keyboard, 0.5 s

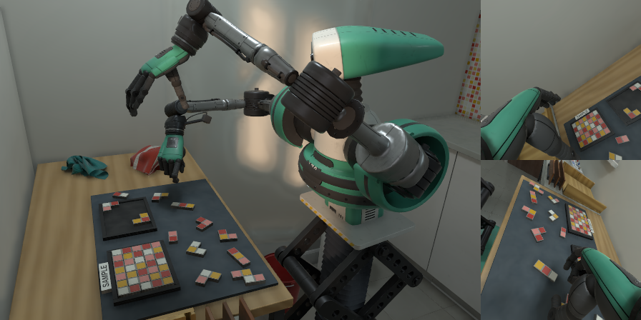R -182 553 1130, 5 100 8, -8 9 -99, 31, tips 16 15 108, 16 79 108, 6 44 74, -10 40 66, -22 39 59. L -175 241 854, 0 100 0, 92 0 38, 96, tips 15 12 123, 21 -106 124, 4 -106 125, -13 -107 122, -28 -104 102. Base. Camera 648, 1 39 92, 100 -2 0

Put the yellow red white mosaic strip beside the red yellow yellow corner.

R> d12 r5 s34 k3 e4 j3
